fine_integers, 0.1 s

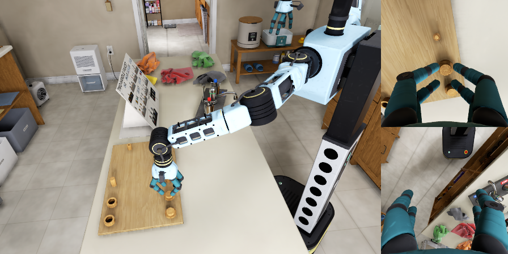R 363 -191 369, 0 0 -100, 0 100 0, 112, tips 19 -66 131, 19 66 131, -19 66 131, -19 -66 131. L 227 737 54, 0 -1 -100, -79 -61 0, 24, tips 18 23 129, 19 -17 129, -19 -16 128, -19 21 129. Base. Camera -259 1073 767, 58 -55 -61, -71 -70 -4
36340,-19098,36873,5,-31391,9,11170,1858,-6587,13115,1857,6572,13121,-1857,6572,13120,-1857,-6571,13121,22667,73731,5388,28121,-13907,51,2354,1846,2296,12923,1857,-1678,12869,-1857,-1636,12804,-1857,2080,12916,0,0,0

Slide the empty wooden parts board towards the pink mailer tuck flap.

36286,-19186,36859,5,-31401,-10,11170,1858,-6583,13116,1857,6567,13122,-1857,6567,13122,-1857,-6567,13122,21544,72626,11293,28139,-13898,23,6325,1846,4596,13123,1857,-4478,13069,-1857,-4436,13104,-1857,4480,13116,2,-1,-1
